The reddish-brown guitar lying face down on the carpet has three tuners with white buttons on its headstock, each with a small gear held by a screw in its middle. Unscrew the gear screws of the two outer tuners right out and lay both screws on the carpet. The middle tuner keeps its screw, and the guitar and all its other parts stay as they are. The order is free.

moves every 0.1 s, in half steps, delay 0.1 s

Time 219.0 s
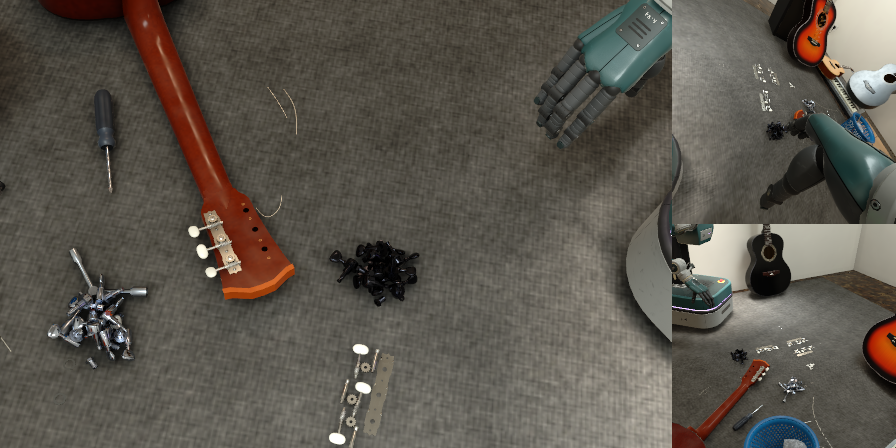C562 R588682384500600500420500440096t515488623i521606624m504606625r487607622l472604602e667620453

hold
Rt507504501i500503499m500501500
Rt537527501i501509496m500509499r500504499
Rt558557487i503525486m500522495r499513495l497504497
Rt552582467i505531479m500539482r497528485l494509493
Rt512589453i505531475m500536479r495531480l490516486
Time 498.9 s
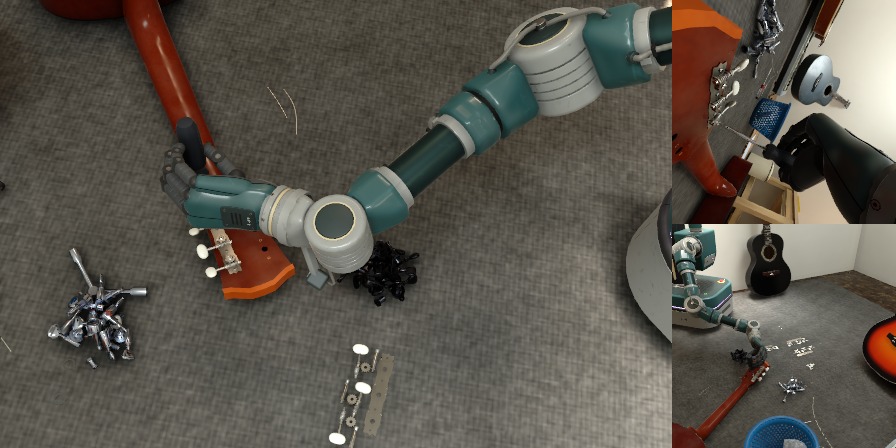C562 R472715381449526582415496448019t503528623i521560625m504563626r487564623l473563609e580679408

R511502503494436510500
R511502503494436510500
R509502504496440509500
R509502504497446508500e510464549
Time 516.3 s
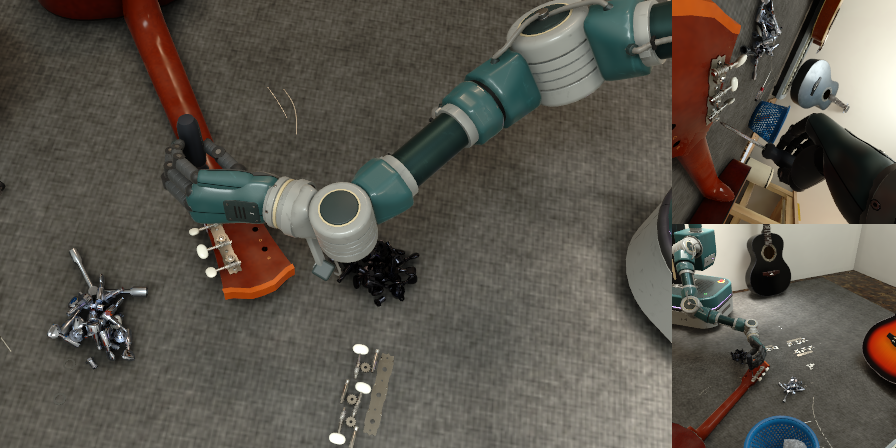C562 R472714382467528590406502465019t504528623i522560625m504563626r487563623l473563609e576680394

R495496498505554493500
R496498497504542495500
R500496500504524498500
hold
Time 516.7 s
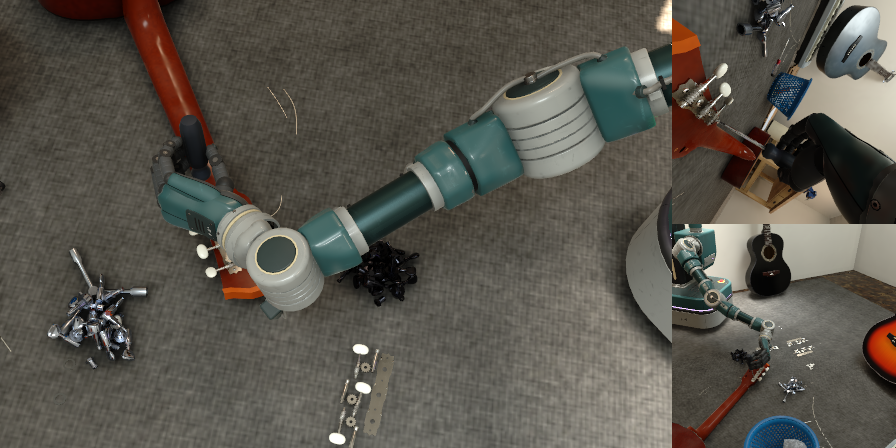C562 R472715381497526596400507495019t504528623i522560625m504563626r487563623l473563609e569671370

hold
hold
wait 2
R503498501
hold
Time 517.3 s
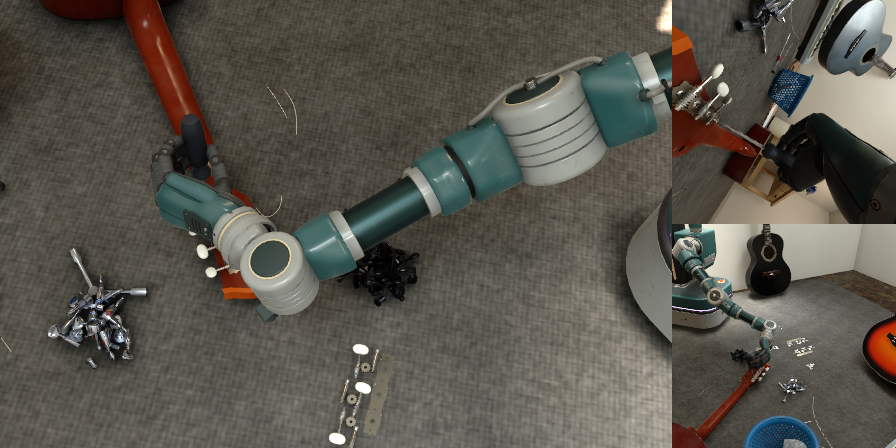C562 R473714382497526597400506496019t504528623i522560625m504563626r487563623l473563609e569671370

R503500501
R502500499
R502502499
R502502499
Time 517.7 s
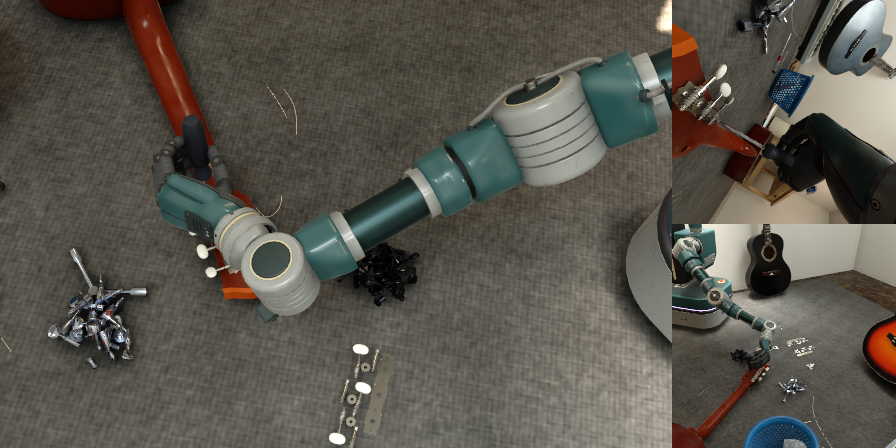C562 R473715382497526597400506496019t504528623i522560625m504563626r487563623l473563609e569671369

R502502499501502502500
hold
hold
hold
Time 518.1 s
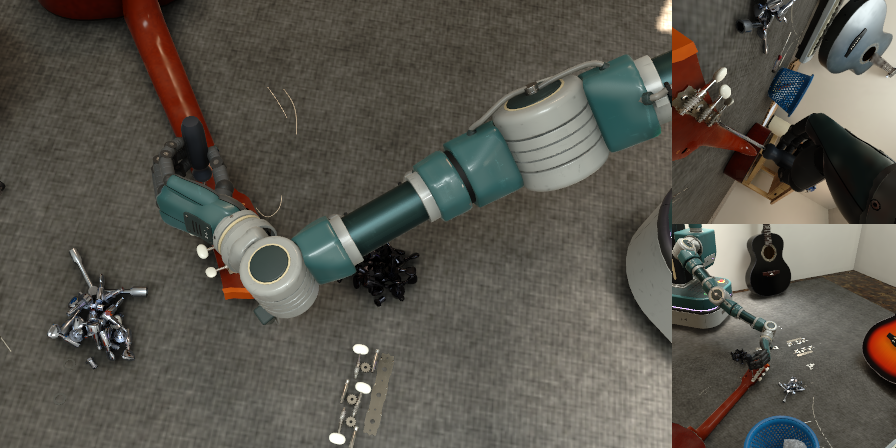C562 R473715382498525597400506497019t504528623i522560625m504563626r487563623l473563609e568670368

R503502501500496500500
R504502500498490501500
R504502500498484501500
R506502499497478504500
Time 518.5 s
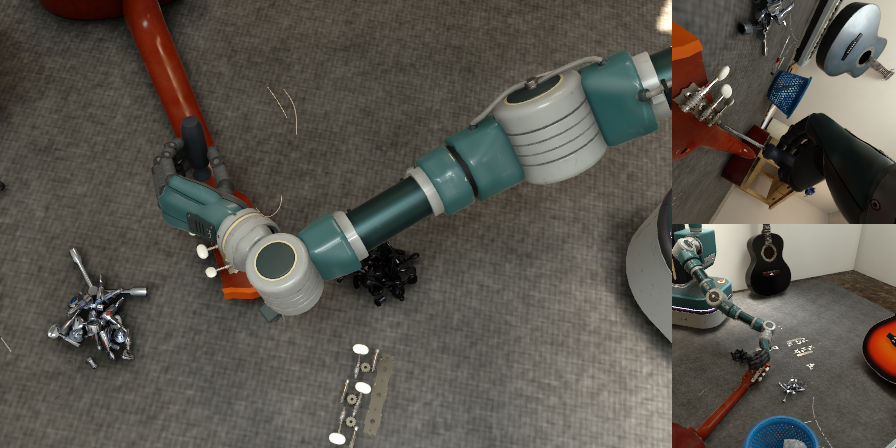C562 R473715382492526596401505490019t503528623i521560625m504563626r487563623l473563609e570675374

R507502501497468506500e526536592
R508504503497458506500
R510504502497448506500
R512502501496440509500
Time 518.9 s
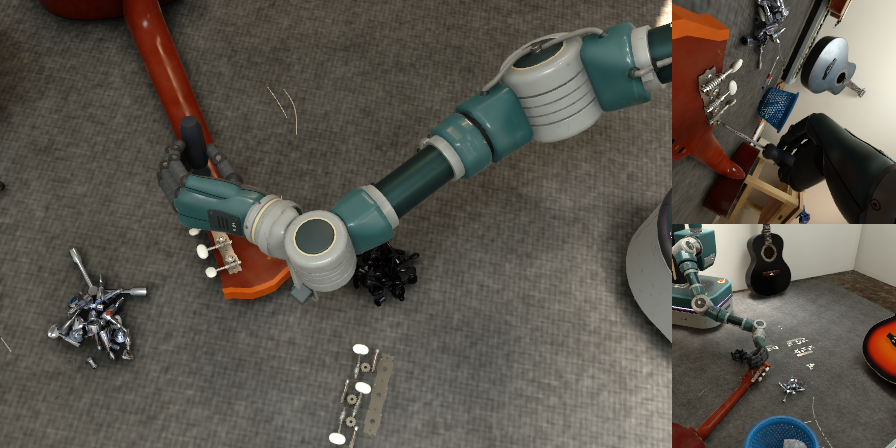C562 R473715381464527589407500463019t503528623i521560625m504563626r487563623l473563609e577681396

R513502502494436510500
R511502503494436510500
R509502504495436512500
R510502506495436512500
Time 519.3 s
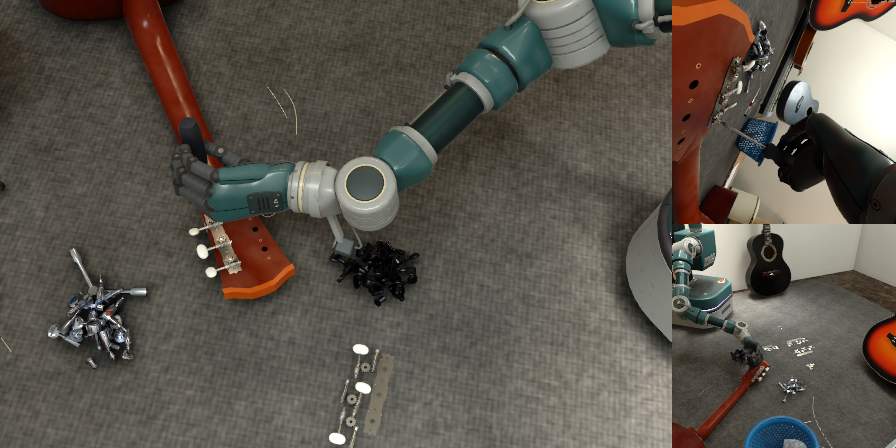C562 R473715381427525563433491426019t504528623i521560625m504563626r487563623l473563609e584676420

R510502506496440509500i499490497m500494498
R507502505497446506500e509458552
R507502505497450506500e495452537
R506502506497452508500e485452524
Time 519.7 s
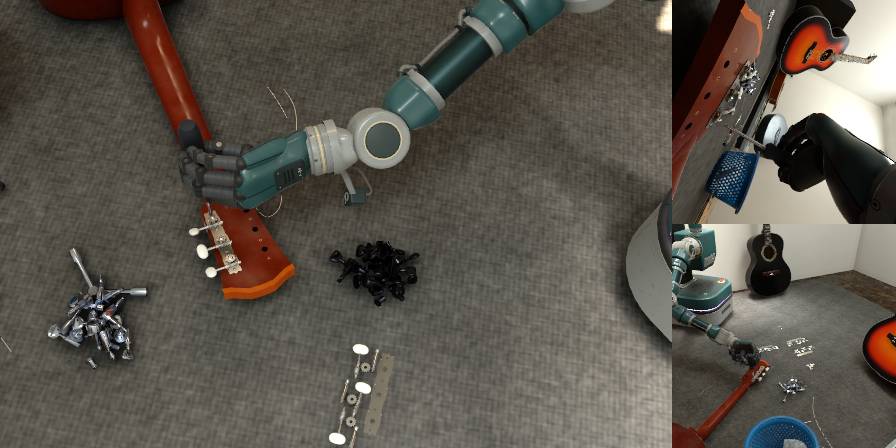C562 R474715380407521530467485407019t504528623i521561625m503563626r487563623l473563609e586667431

R506502506497454508500
R504500507497450506500
R504500507496444509500
R504500507496442509500
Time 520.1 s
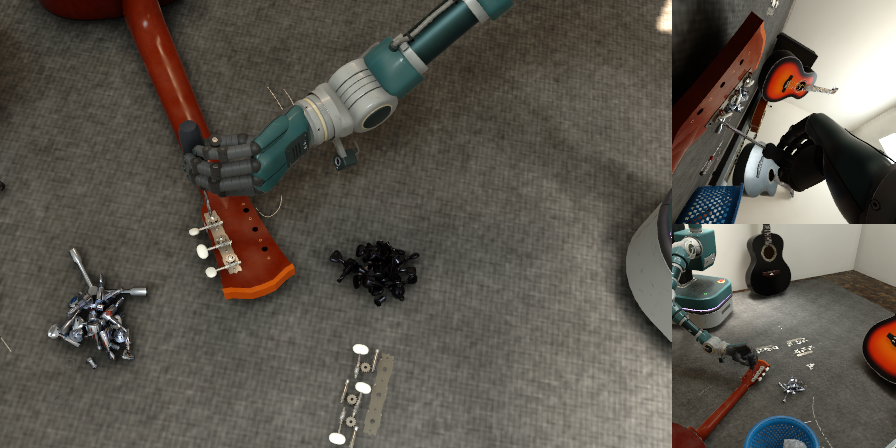C562 R474715381401515495502482402019t504528623i521561625m503563626r487563623l473563609e581660431

R505500504497446506500
R503498505498458505500
R504498503498470505500
R503496501499480503500
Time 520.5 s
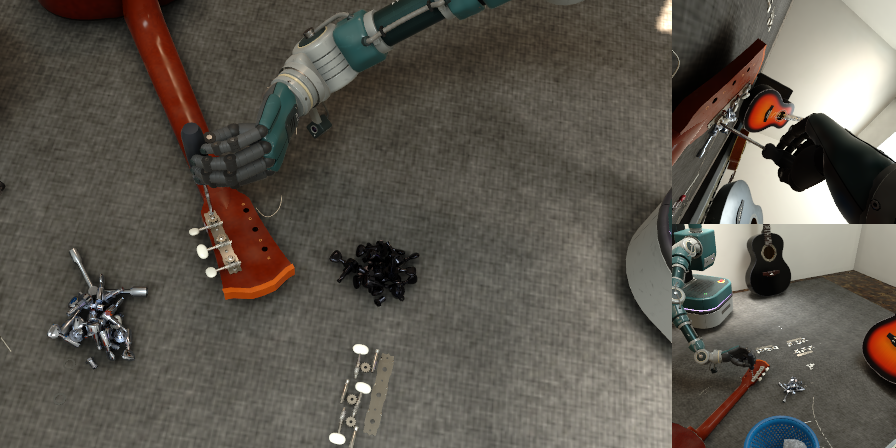C562 R475716381407510465533481408019t504528623i521561625m503563626r487563623l473563609e575663421

hold
hold
hold
R500490500
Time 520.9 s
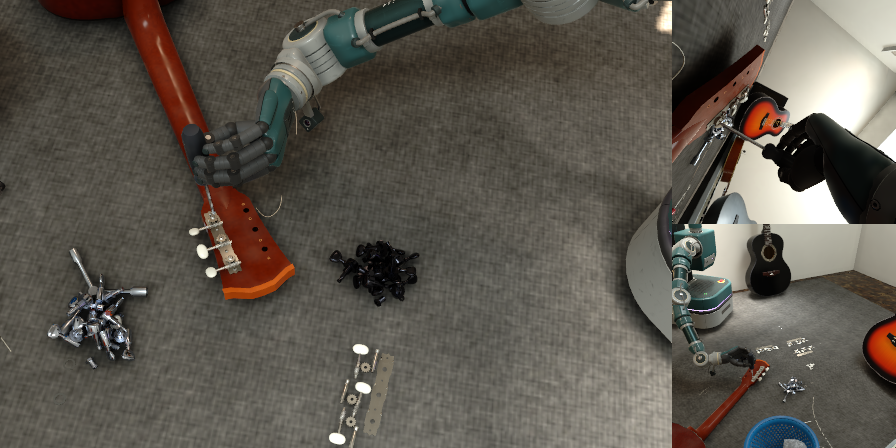C562 R475715381409510461537481409019t504528623i521560625m503563626r487563623l473563609e574664419

R499486503501504502500
R498486501502516499500
R499490498503530496500
R500492496503546494500
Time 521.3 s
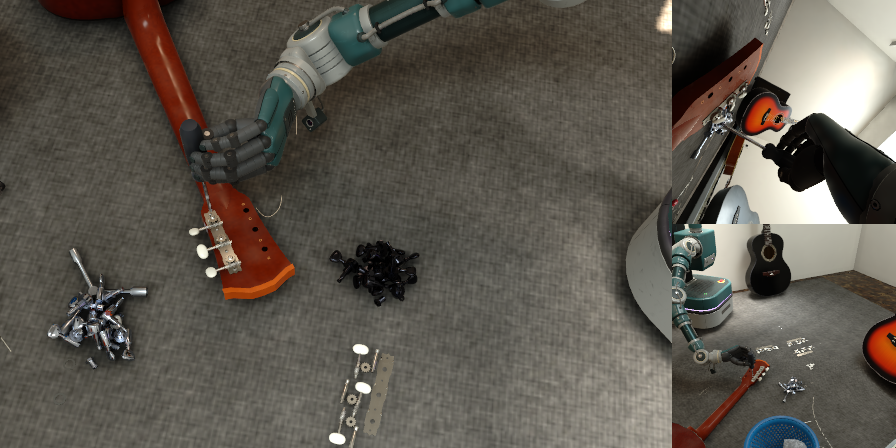C562 R474713381405511471526481405019t504528623i521561625m503563626r487563623l473563609e577660426

R501494493503554492500
R502498490504558491500e529504530
R500500491504552491500e527524513
R501500493504546491500
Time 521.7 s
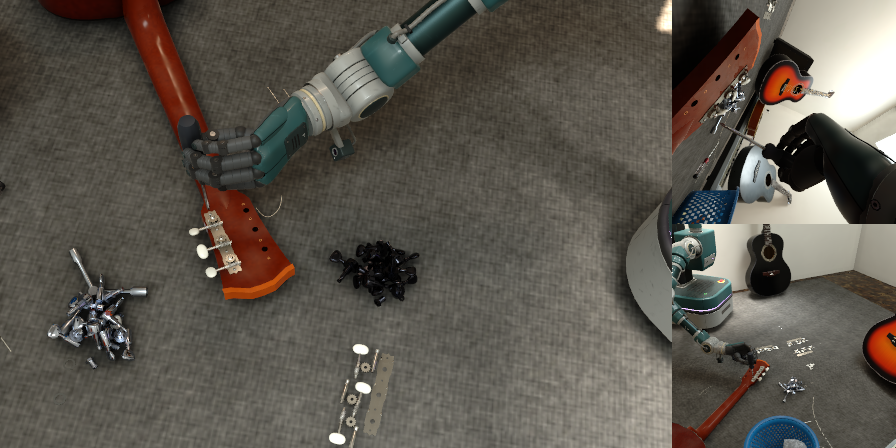C562 R474713381402518510487483402019t504528623i521561625m503563626r487563623l473563609e583660434

R500500496503542492500
R500498496503540494500
R497498495505546493500
R494498494506556490500
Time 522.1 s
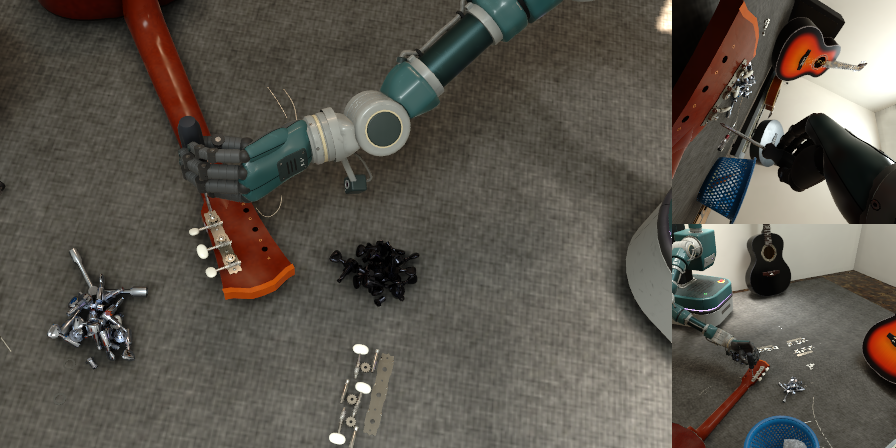C562 R474713381411522539458486410019t504528623i521561625m503563626r487563623l473563609e586669430

R493500495507564487500
R493500495507572487500
R491498496509582486500
R492498493509582486500
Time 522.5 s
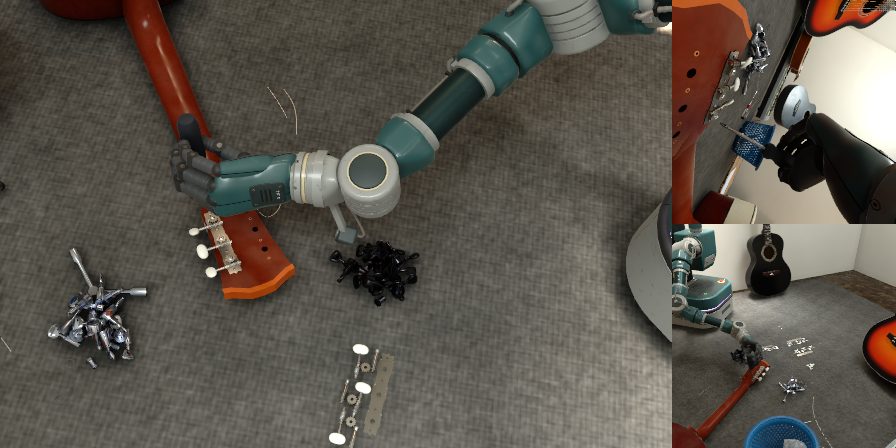C562 R473714382443527578419495442019t504528623i521561625m503563626r487563623l473563609e580678411

R492496493507572487500
R494496497506566490500
R495496498505554493500
R496498497504542495500
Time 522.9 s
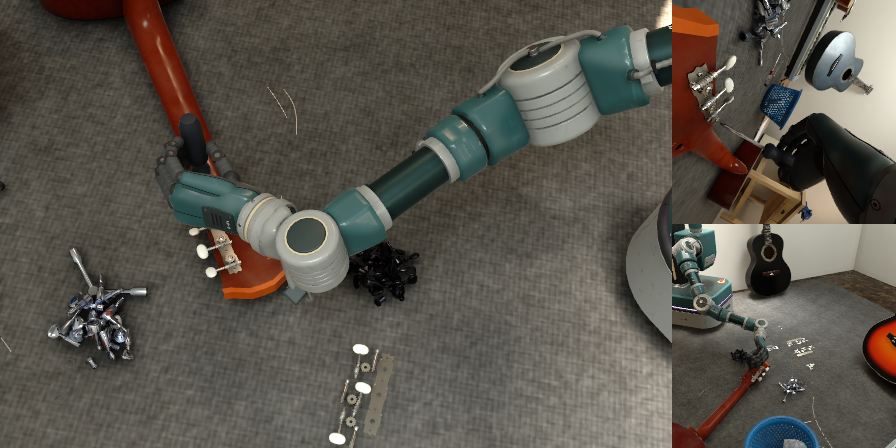C562 R473714382487527595401505485019t504528623i521561625m503563626r487563623l473563609e571677380

R498496501504524498500
R500494500502510499500
hold
R500494500
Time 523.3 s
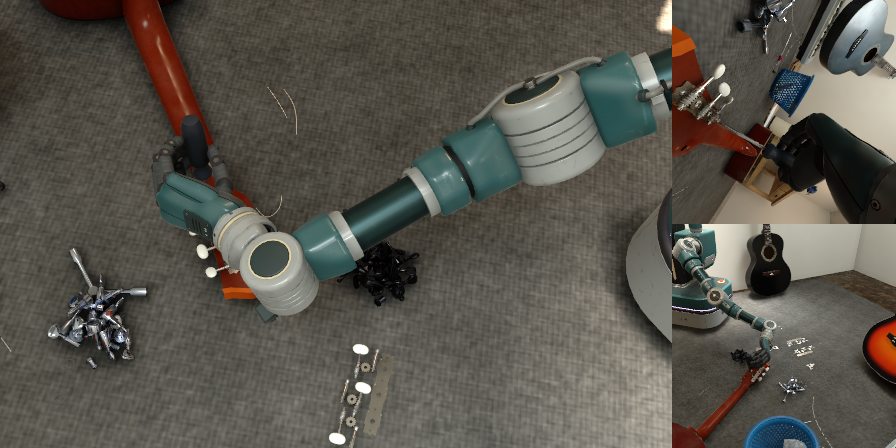C562 R473714382498526596400507496019t504528623i521561625m503563626r487563623l473563609e568671370

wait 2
R502496499
R503496496
R503498496
R501500497
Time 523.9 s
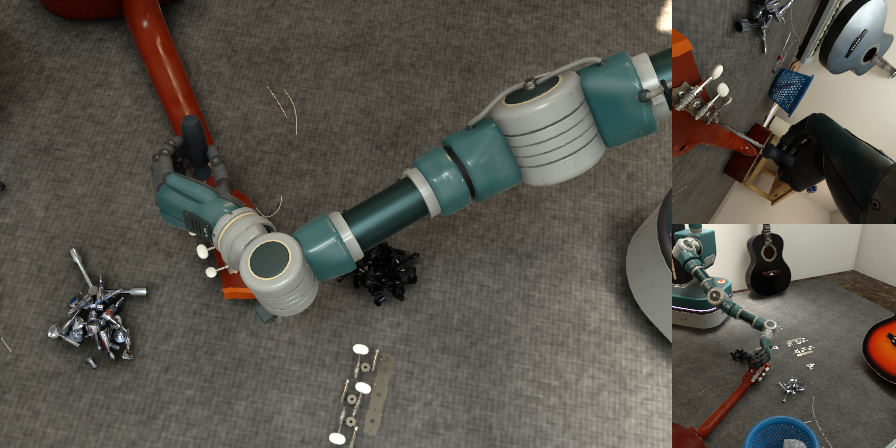C562 R473714381498526597400507496019t504528623i521561625m503563626r487563623l473563609e569671370

hold
R502500499
R502502499
R502502499501500502500
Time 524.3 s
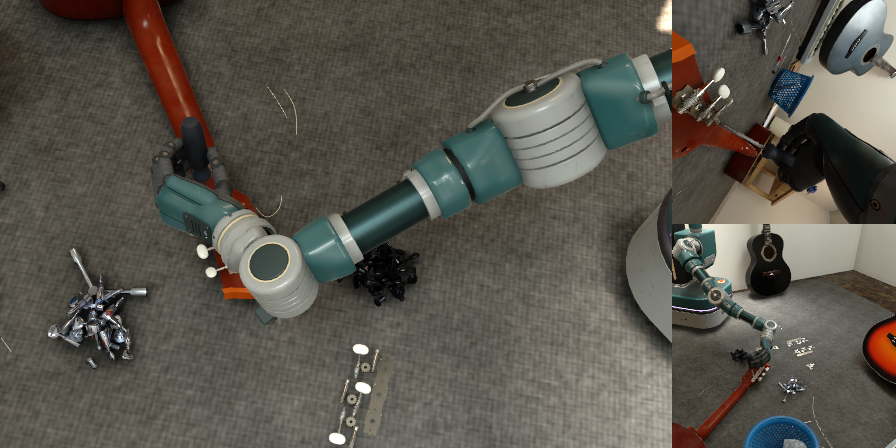C562 R473715381498526597400507496019t504528623i521561625m503563626r487563623l473563609e568671368

R502502499
hold
R503502501
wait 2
R502502499498496501500
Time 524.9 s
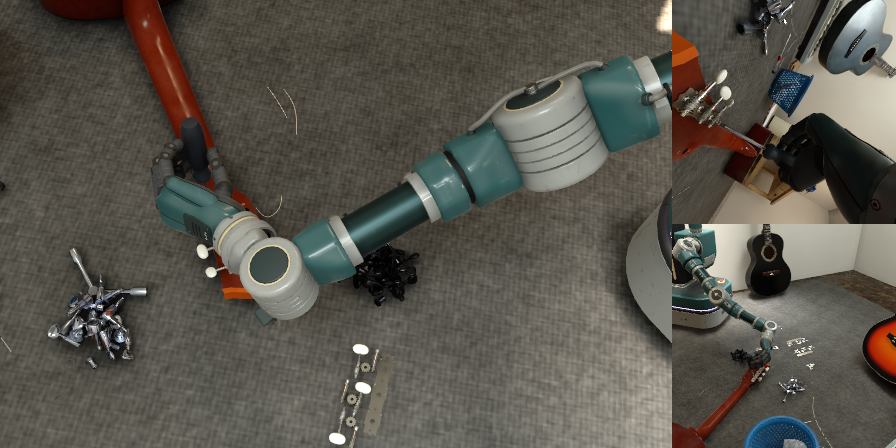C562 R473715381498526597400506496019t503528623i521560625m503563626r487564623l473563609e568671368

R504502498498492501500
R504502500499486503500
R506502499497478504500
R508504503498468505500e527534594
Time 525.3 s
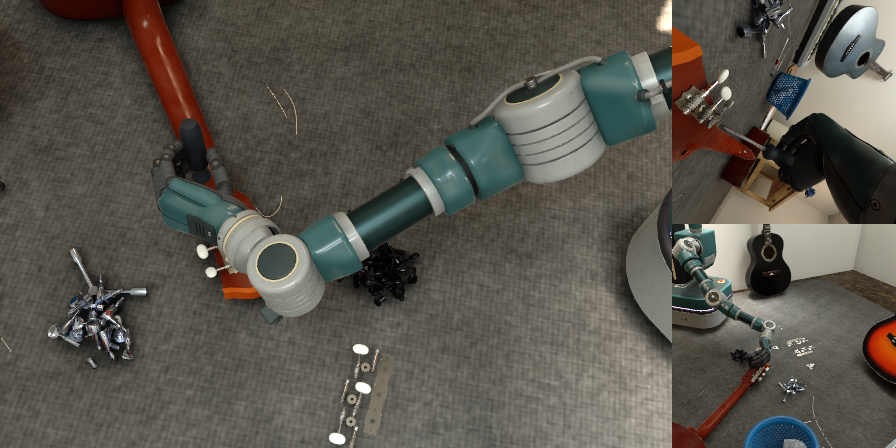C562 R472715381490526596401504489019t503528623i521560625m503563626r487564623l473563609e571676377

R510504502497458506500
R512504501495450507500
R513502502495444507500
R511504503496442509500
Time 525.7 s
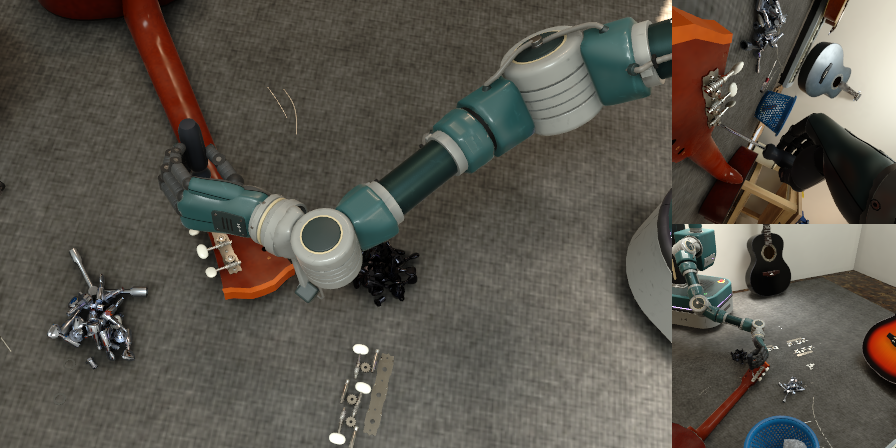C562 R473715381460527588409498459019t503529623i521561625m503563626r487564623l473563609e578680401

R511504503496442509500
R512502505494440510500
R512502505494442510500
R510502506496446509500
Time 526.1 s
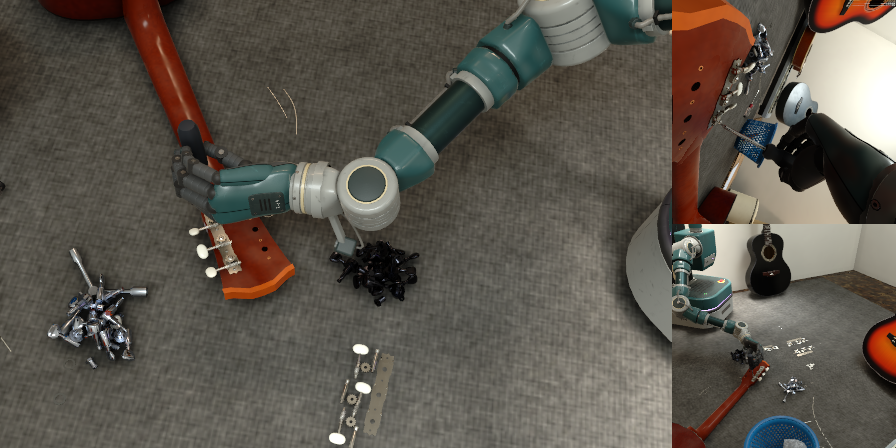C562 R474715380426525563434491426019t503528623i521561625m503563626r487564623l473563609e584674422

R507502505497454506500
R506502503498464505500
R505504502499476503500
R503498501498486501500
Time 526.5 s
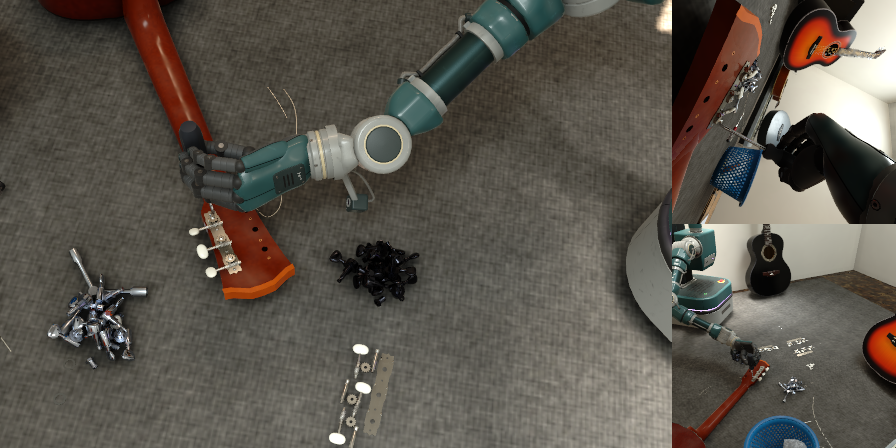C562 R475716380410522538459487410019t503528623i521560625m503563626r487564623l473563609e587670430

hold
hold
hold
R501492502
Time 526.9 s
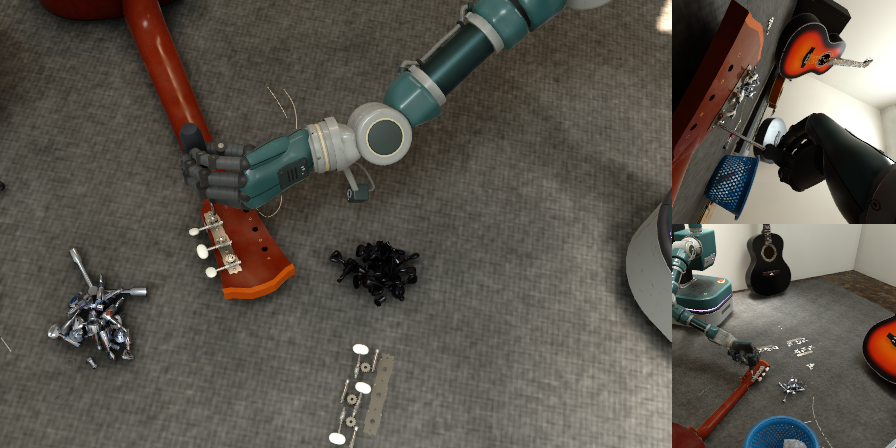C562 R474715380409523534462486408019t503528623i521560625m503563626r487564623l473563609e587669430

R499486503503504501500
R496484502504516498500
R495488496504532495500t506522493i499489495r501495499
R494494492504554491500
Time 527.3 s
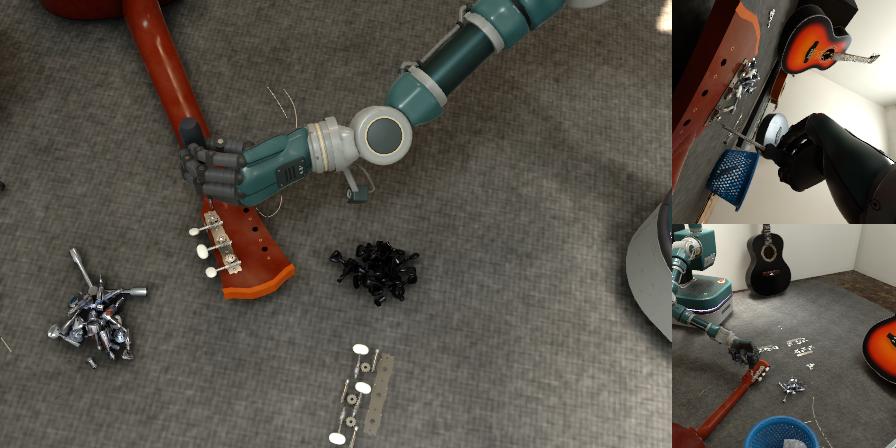C562 R474713381414523545452488413019t504528623i521560625m503563626r487564623l473563609e585669429

R491498491505572488500
R491500491506580486500
R492498493508580485500
R492498493507572487500
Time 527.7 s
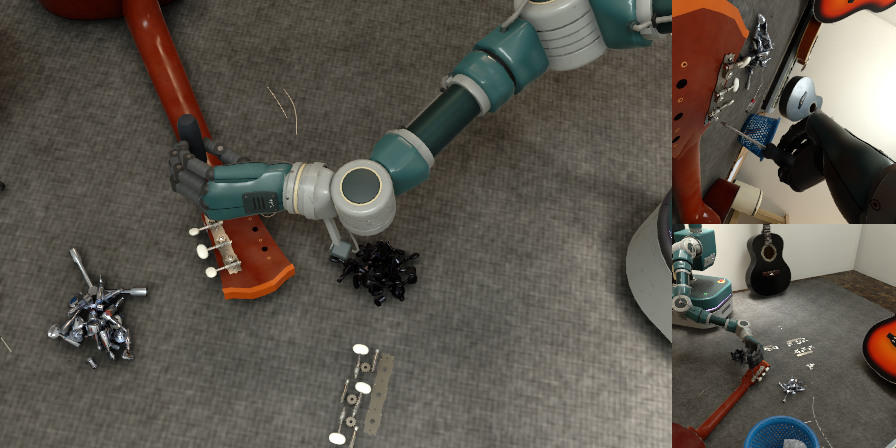C562 R473714381451527583414498450019t504528623i521561624m503563626r487564623l473563609e578679406

R493496495506566490500
R492496497504558491500
R494498497503546494500
R496500497504532495500
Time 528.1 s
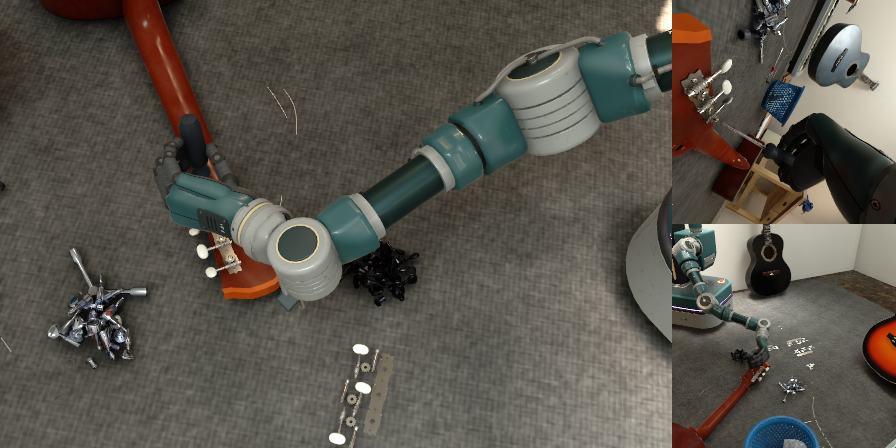C562 R473714381491527596401506489019t504528623i521561624m503563626r487564623l473563609e570675377

R501498497504516498500
hold
hold
hold
R501498502
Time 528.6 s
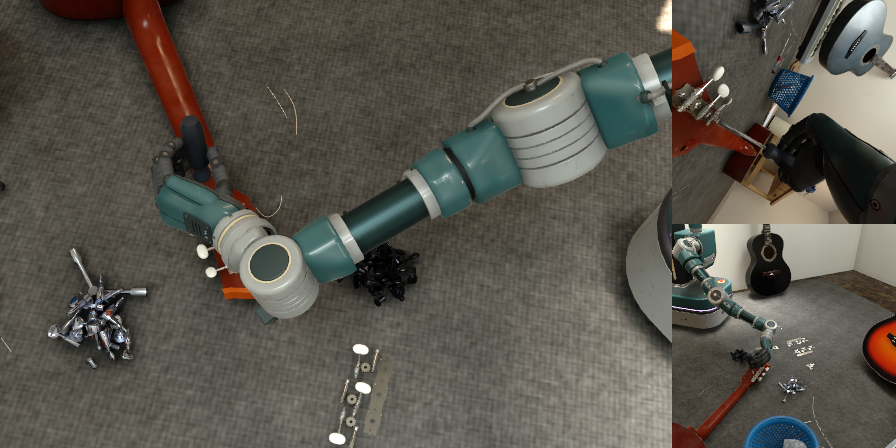C562 R473714381498525597400507496019t504528623i521561624m503563626r487564623l473563609e568671369

hold
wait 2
R502498504
R501498506
R501498506
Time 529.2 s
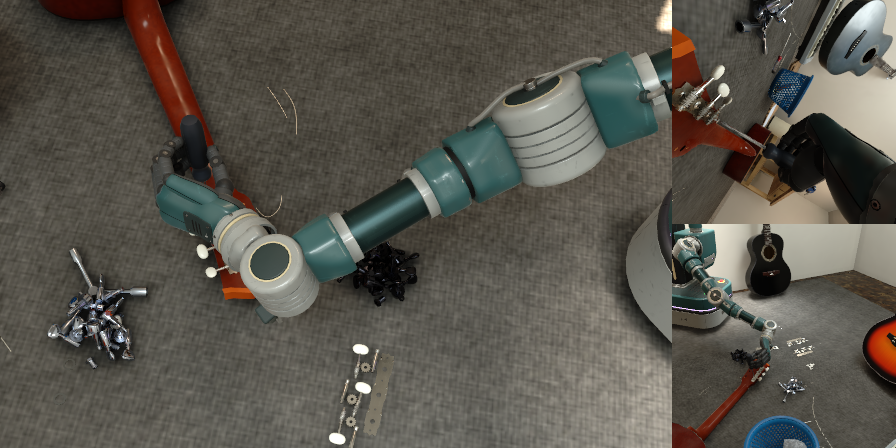C562 R473715382498525597400507496019t504528623i521561624m503563626r487564623l473563609e568671370

R501498502
hold
R502498499
hold
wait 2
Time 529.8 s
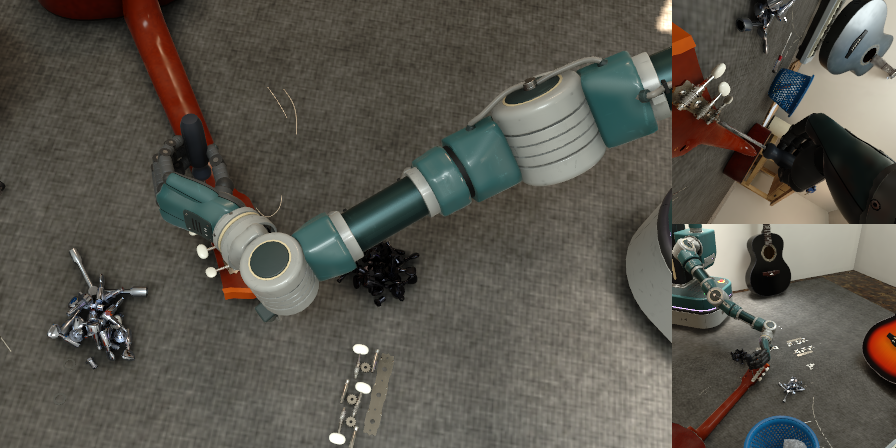C562 R473715382498525597400507496019t504528623i521561624m503563626r487564623l473563609e568671370

R503500501
R503502501
R502502499t504522494i500490497
R501502497
R504504498
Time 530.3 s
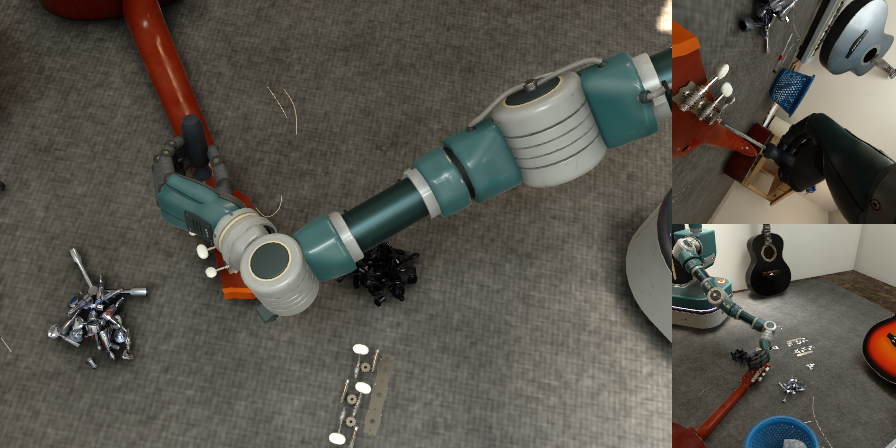C562 R473715382498525597400507496019t503528623i521561625m503563626r487564623l473563609e568671369

R504504498499500503500
hold
R504504498
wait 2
R504504500499496498500
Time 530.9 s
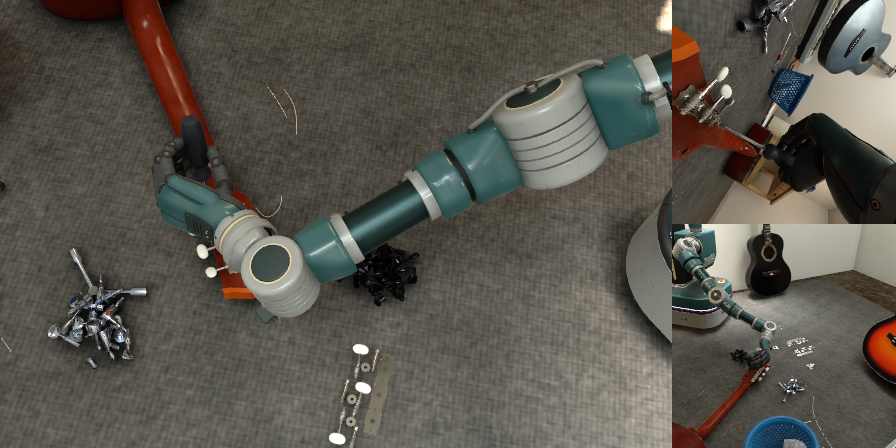C562 R473716382497525597400505496019t503528623i521560625m503563626r487564624l473563609e569671368

R504504500497492499500
R504506500498488501500
R506504499499484503500
R506504499497478504500t507522493r501494498
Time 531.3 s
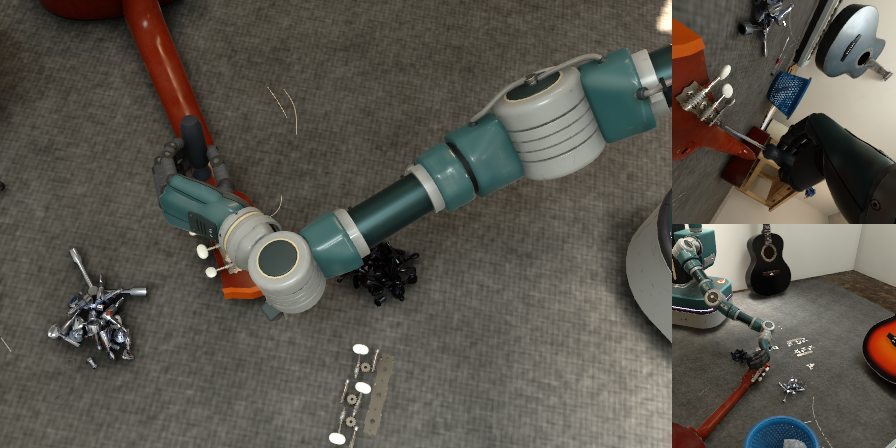C562 R473716382491526596401504489018t502529623i521561625m503563626r487564624l473563609e571676377

R506506499497472504500e520524577
R506506499497470504500
R508506498497470504500
R508506498497470504500
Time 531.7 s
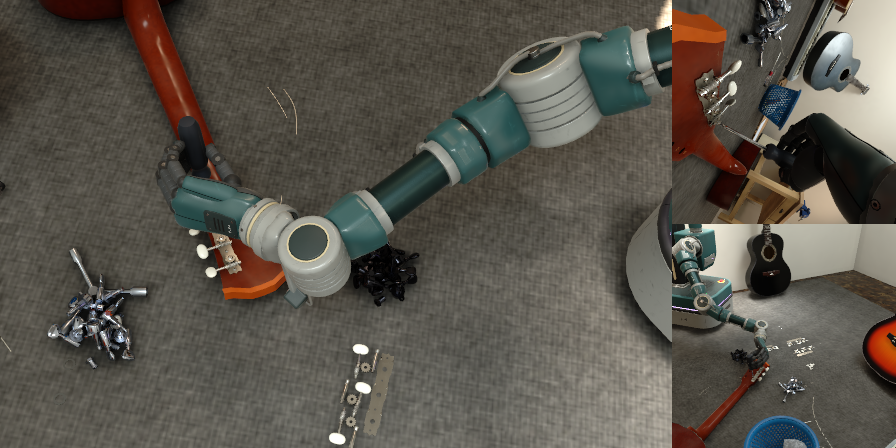C562 R473715382472526592404501471018t503529622i521561625m503564626r487565624l473563609e575679392

R507506501497470504500
R507506501497470504500
R507506501497470504500
R506506499497468504500
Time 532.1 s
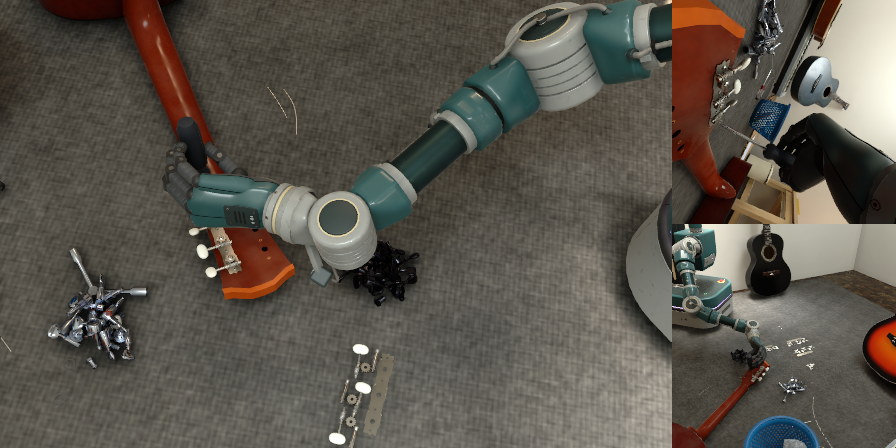C562 R473715381452526584413497451018t503529622i521561625m503564626r488565624l473563609e579679405

R506506499497470504500t508521495r500493498
R506506499496476502500
R506506499496482502500
hold
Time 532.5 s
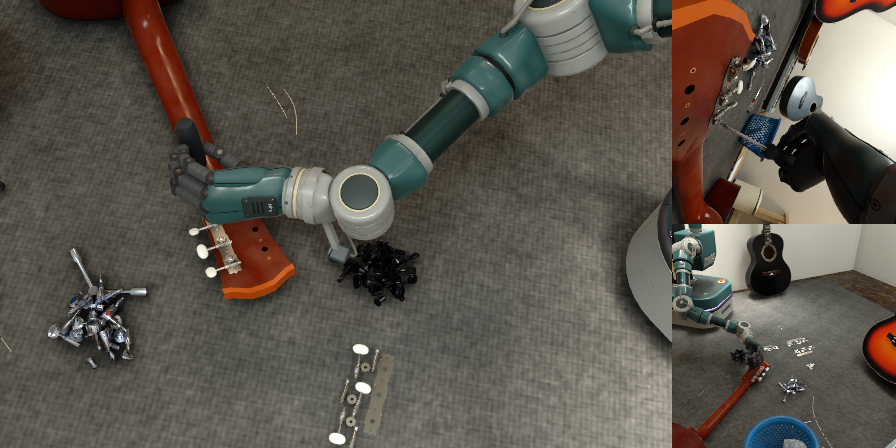C562 R473715381437526573423494436019t503528623i521560625m503563626r487564624l473563609e581677414

R504506498500496500500
R504506498
hold
hold
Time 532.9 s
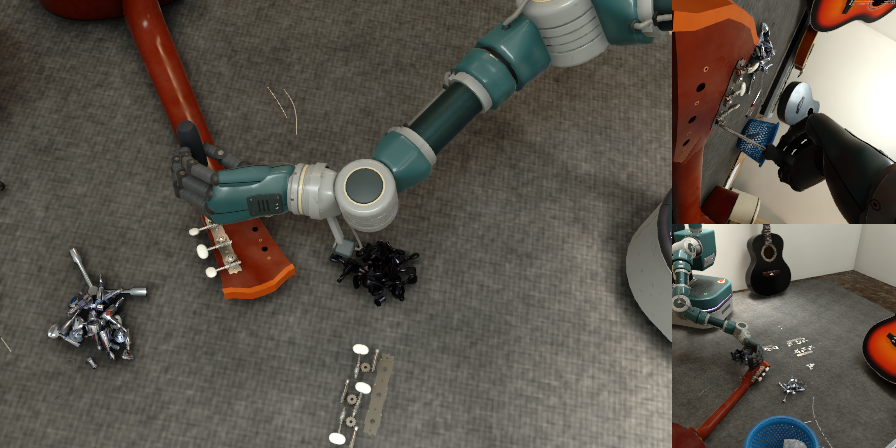C562 R473716381435526571425493434019t503528623i521560625m503563626r487564624l473563609e581677415

R502494499
R500490500t507523493
R500484500500504500500
R502478495502510499500
